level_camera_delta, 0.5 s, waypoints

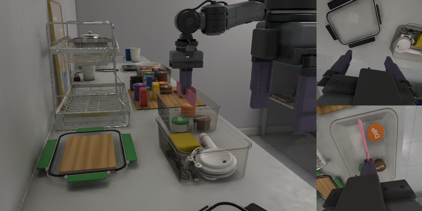R 85 217 881, 0 100 0, 98 0 20, 2. L 175 127 395, 0 100 0, -21 0 98, 94. Base. Camera 324, 0 29 96, 100 0 0

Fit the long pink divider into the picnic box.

R501542500500500500498 L500500500 B500500500
